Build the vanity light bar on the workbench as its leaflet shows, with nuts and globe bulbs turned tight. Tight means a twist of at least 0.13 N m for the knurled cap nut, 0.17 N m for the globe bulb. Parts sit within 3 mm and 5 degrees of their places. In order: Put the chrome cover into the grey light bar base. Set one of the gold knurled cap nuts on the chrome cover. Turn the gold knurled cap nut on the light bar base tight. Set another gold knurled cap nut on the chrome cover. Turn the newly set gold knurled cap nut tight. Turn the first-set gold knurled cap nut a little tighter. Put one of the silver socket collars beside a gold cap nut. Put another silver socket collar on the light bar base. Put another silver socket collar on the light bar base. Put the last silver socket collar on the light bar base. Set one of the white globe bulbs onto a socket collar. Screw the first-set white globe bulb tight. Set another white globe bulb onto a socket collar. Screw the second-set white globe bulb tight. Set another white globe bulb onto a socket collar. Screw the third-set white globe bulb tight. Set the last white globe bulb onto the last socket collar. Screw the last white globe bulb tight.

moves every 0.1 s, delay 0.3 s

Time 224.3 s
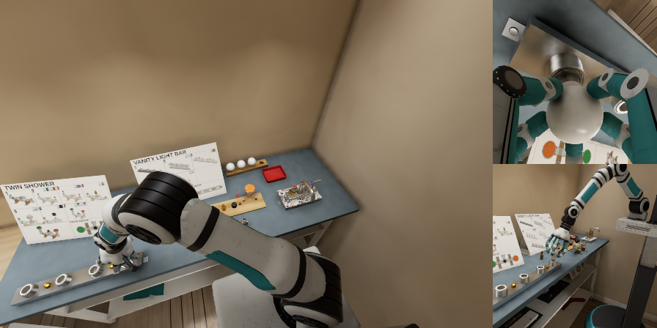C546 R375704313463593504407463499047t500469645i530491646m518526646r481524646l470490646e467572292

R501498499512461493500t500497500i503498500l497499500
R501499499512458492500
R500499500511457493500i502499500m501501500r498502500l497499500
R500498500510457493500t500498500i502500500m501501500r498502500
R501498499509458493500t500498501i502500501m501501500
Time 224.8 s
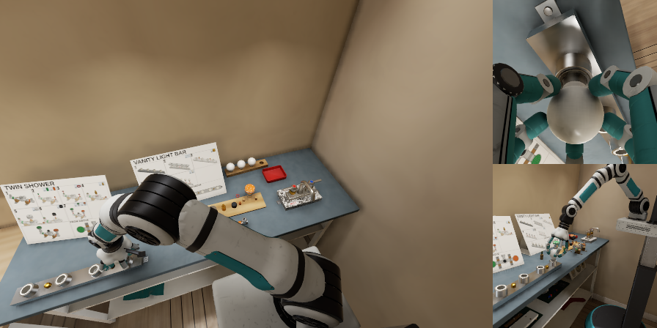C546 R375704313471596503419477446053t500465645i533489646m520528646r480527646l467489646e466574292

R501499499508457493500r499502500
R500499499507457493500t500499501
R500499499506457494500m501501500
R501499500505456494500
R501498500504456494500
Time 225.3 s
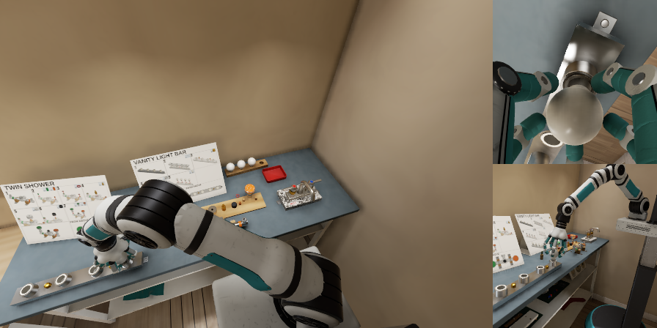C546 R375704313483598501484498401058t500463646i536489646m522530646r478530646l464488646e463578292

R501499499503456493500
R500499499502456494500
R501499500501459494500
R501499500500475497500
R501499499500492499500
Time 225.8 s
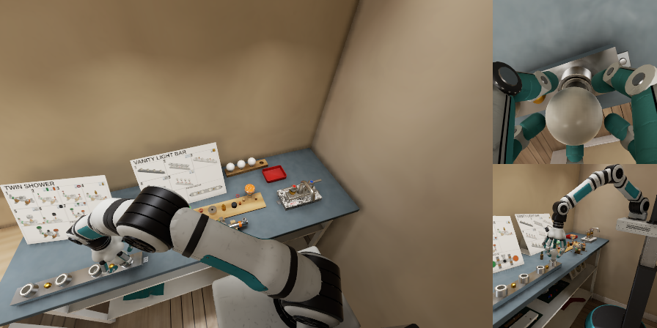C546 R375704313495600500562504422060t500462647i536489647m522531646r478531646l464488646e461584292

R502498499500499500500
hold
hold
R501499500500501500500t500502500i498500500m499499500r500499500
R501499500500503500500t500505500i495501500m497497500r502497500l504502500
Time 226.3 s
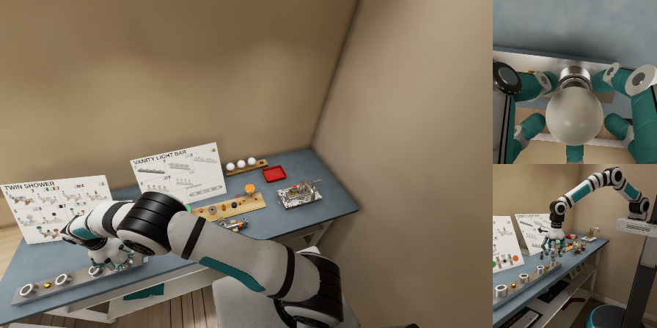C546 R375704313500600500588500452060t500462647i536489647m522531646r478531646l464488646e459587292

R501499500500509500500t500505500
R502499499500517500500t500505500i495502500m498496500r503497500
R502499499500531500500t500504500i496501500m498496500r503497500l504501500
R501499499500544500500t500501500i497501500m498496500r502497500
R501499499500550500500i500500499m498497500r502497500l504501500
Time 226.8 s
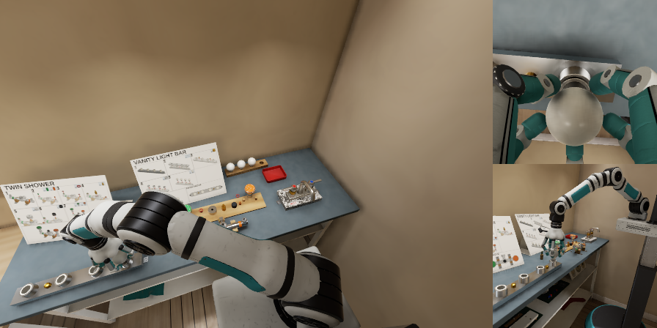C546 R375704313500600500584499446054t500466647i532489647m520529646r479529646l467489646e459587293

R501499499501551500500t500505498i494503497m497497498r502495498l504501498
R501499500501551500500t500509496i488505495m493492496r506491496l509503496
R501498500500551500500t500512495i484506493m490489493r508487493l513504494
R501498500500551500500
R501498499500551500500m491489494
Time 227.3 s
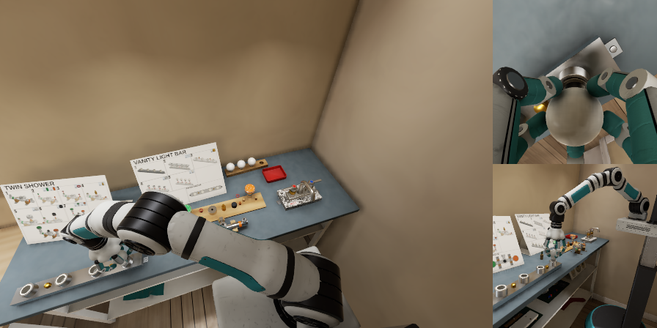C546 R375704313500600500522500402048t500469647i530490646m519525647r481527647l470490646e459587292

R501497499500551500500
R501497500500551500500i486505494
R501497500500551500500
R501497500500551501500
R501497500501551500500
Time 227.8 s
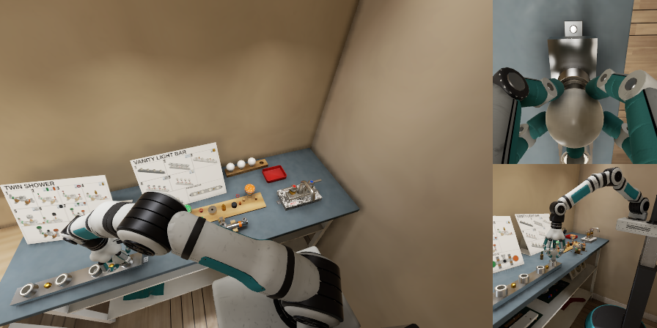C546 R375705313501600500432500427046t500470646i528491646m518525646r482526646l471491645e459587292

R501497500500551500500
R501497500500551500500
R501497501500551500500
R501497501500551500500
R502497500501551500500
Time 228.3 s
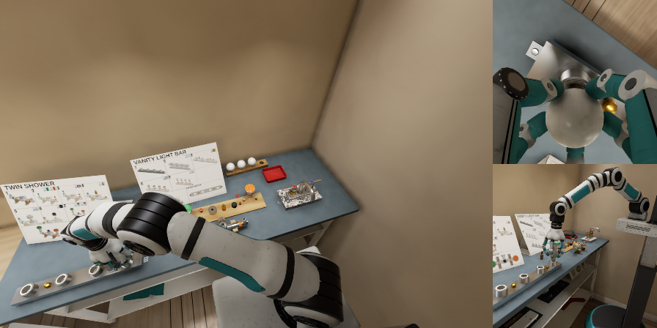C546 R375705313500600500401500514045t500470646i528491646m518525646r482526646l471491645e459587293

R502497500501551500500
R502497500500551501500
R502497501500551501500
R502497500500551500500
R502497500500551499500
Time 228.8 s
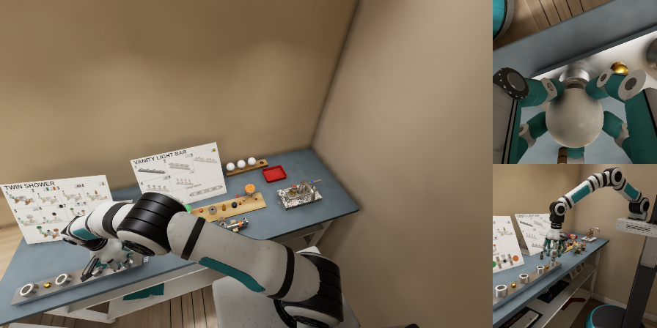C546 R375705313501600500455500589045t500470646i528491646m518525646r482526646l471491645e459587292

R502497500500551499500
R502497500501551500500
R502497500501551500500
R502497500500551500500
R502497500500551500500
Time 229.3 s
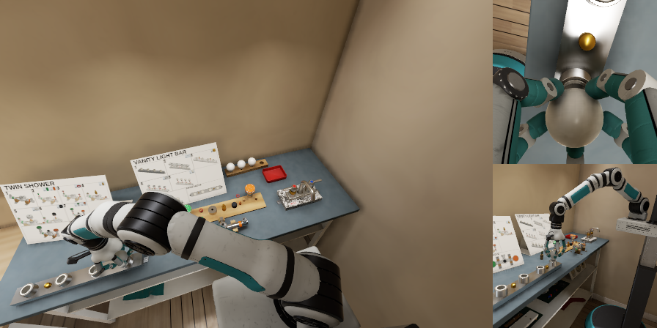C546 R375705313500600499548500588045t500470646i528491646m518524646r482526646l471491645e459587293

R502497499500551500500
R502497499500538500500
R502497499500517500500
hold
hold
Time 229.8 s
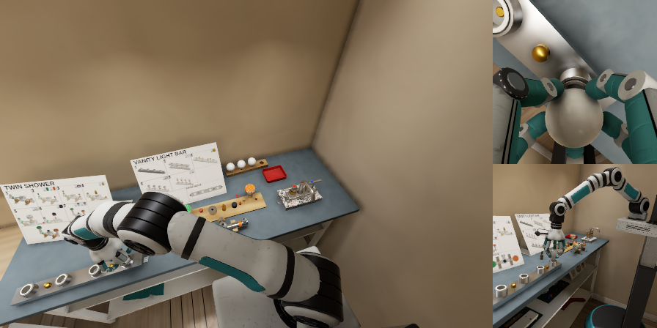C546 R375705313500600500599500511045t500470646i528491646m518525646r482526646l471490645e459587293

hold
hold
R502496499
R502495499
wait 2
Rt500505499i493503498m496495498r504494498l506503498
R502495499500499500500t500501500i499500500m500499500r500499500l501500500
R502495499500498500500t500499500i501500500m500501500r500501500l499500500
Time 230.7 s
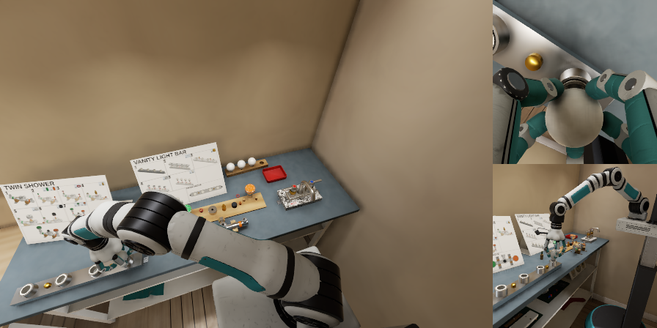C546 R375705313500600500600500496046t500470646i528491646m518525646r481526646l471490646e460587292

R502496499500496500500m500500499r500500499
R502497499500490500500t500500499i500500499m500501499r500501499l500500499
R502499499500482500500t500500499i500500499l500500499
R502500499500467500500t500496499i504498499m503504500r497504500l496499499
R502500499500454500500t500494500i506498500l494499500
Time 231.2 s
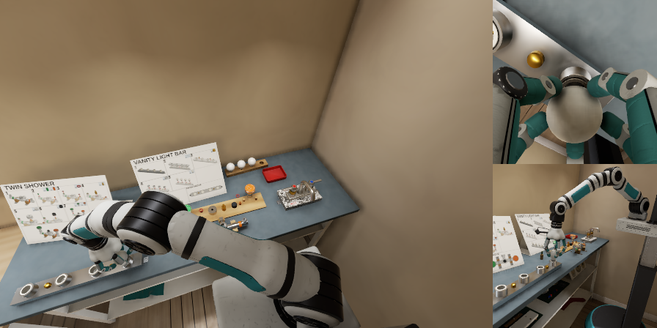C546 R375704313500600500600500501049t500468647i530490647m519526646r481527646l469489646e459586292

R502499499500449500500i506498500m503503501r498502501l495499501
R502499499500447500500i503499501l498500501
R501499499500447500500l500500501
R501499500500447500500
R501499500500447500500i499500500
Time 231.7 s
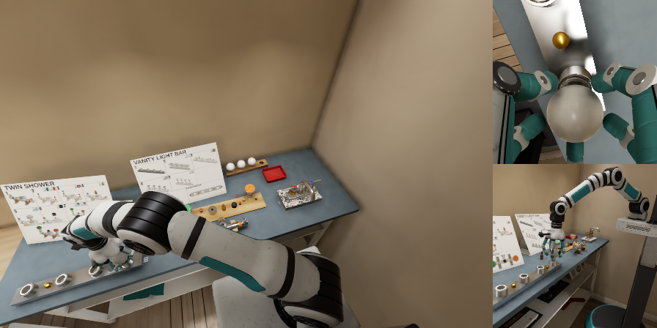C546 R375704313500600500572500569059t500462646i536488646m522530646r478530646l464488646e459587292

R502498500500447501500
R502498499500447501500
R502498499500447500500
R501499499500447500500
R501499499500447500500
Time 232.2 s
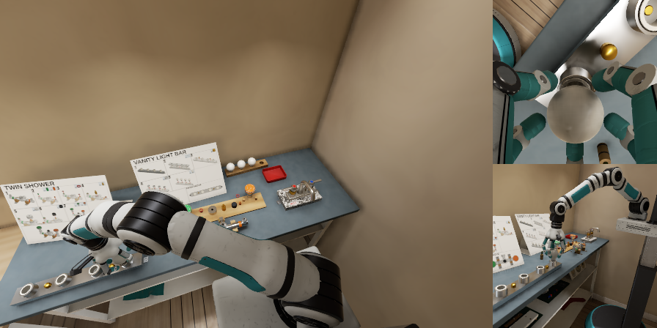C546 R375704313500600500480500598060t500462646i536488647m522530646r478530646l464488647e459587292

R502499500500447500500
R502499499500447500500
R501499499500447500500
R501498499500447500500
R501498500500447501500
